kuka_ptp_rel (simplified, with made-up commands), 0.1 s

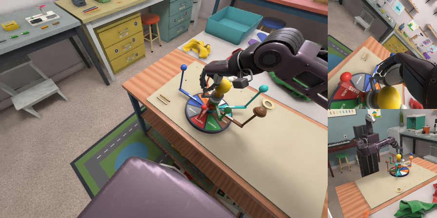R joints 90 23 -80 106 89 -63 6, 432 95 189, 0 0 -100, 21 98 0, 8, tips 13 29 105, 20 49 106, 5 49 106, -8 34 56, -18 33 50. Torso joints 559. Base. Camera 107 40 510, 43 32 -85, 59 -80 0

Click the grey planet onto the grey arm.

PTP_REL {A1 -0.05, A2 0.06, A3 -0.03, A4 0.11, A5 -0.07, A6 0.04, A7 0.04}
GRIP(0.0)
SET_thumb({thumb_x 0.2, thumb_y 1.3, thumb_z 0.0})
SET_index({index_x 0.1, index_y -2.3, index_z 0.2})
SET_middle({middle_x 0.0, middle_y -1.4, middle_z 0.1})
